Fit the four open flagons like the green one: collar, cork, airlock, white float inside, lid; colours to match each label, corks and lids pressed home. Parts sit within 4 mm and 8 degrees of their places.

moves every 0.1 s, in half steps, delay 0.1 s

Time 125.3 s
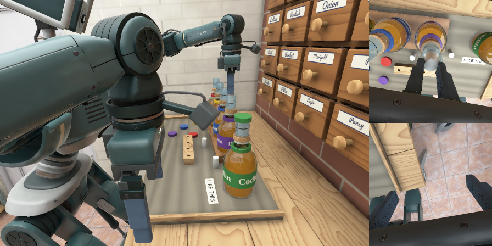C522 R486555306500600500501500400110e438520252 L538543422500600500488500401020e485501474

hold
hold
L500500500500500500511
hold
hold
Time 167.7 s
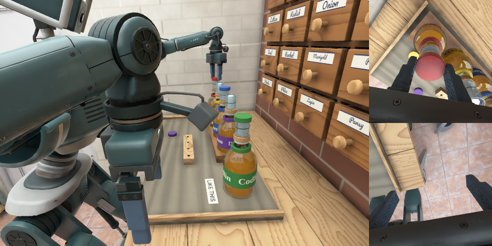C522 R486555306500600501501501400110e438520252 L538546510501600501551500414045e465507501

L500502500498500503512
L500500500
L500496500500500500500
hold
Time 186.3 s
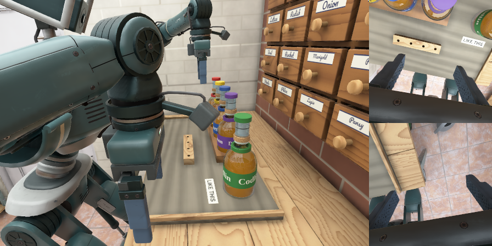C522 R486555306500600500501500400110e438520252 L508530422501600500501500400080e471491486

L477500499
hold
hold
hold
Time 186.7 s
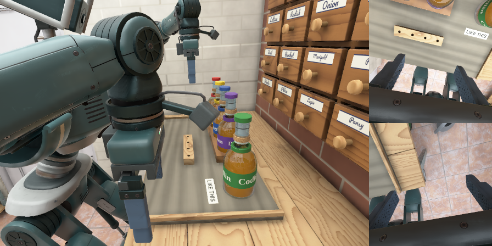C522 R486555306500600500501500400110e438520252 L504530422500600500501500400080e470490487

hold
hold
hold
hold
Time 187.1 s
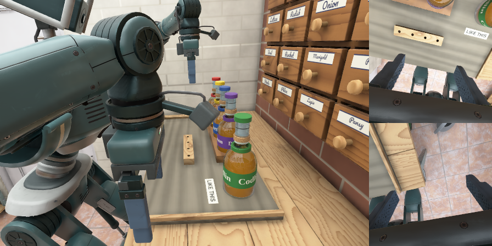C522 R486555306500600500501500400110e438520252 L504530422500600500501500400080e471491487

hold
hold
hold
hold
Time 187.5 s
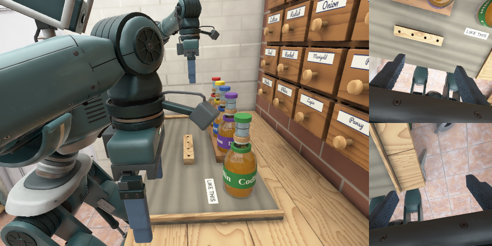C522 R486555306500600500501500400110e438520252 L504530422500600500501500400080e471491487

done
